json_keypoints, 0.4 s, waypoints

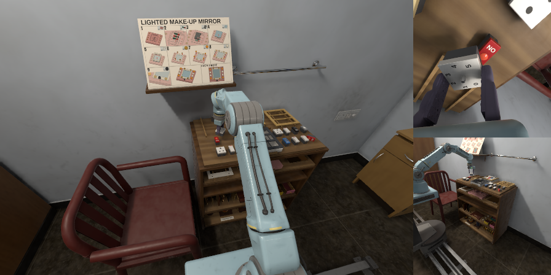R 716 -31 888, 0 0 -100, -79 61 0, 44. Base. Head -11 40. Camera 24 169 1437, 76 -14 -64, -19 -98 0
{"arm": {"points": [715.8, -31.5, 1008.0, 741.3, -50.8, 888.0, 691.1, -11.8, 887.9]}, "base": [0.0, 0.0, 0.000], "head": [-0.186, 0.694]}

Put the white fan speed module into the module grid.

{"arm": {"points": [704.6, -13.1, 1015.7, 732.3, -15.3, 895.7, 677.1, -10.3, 895.7]}, "base": [0.0, 0.1, 0.000], "head": [-0.189, 0.694]}
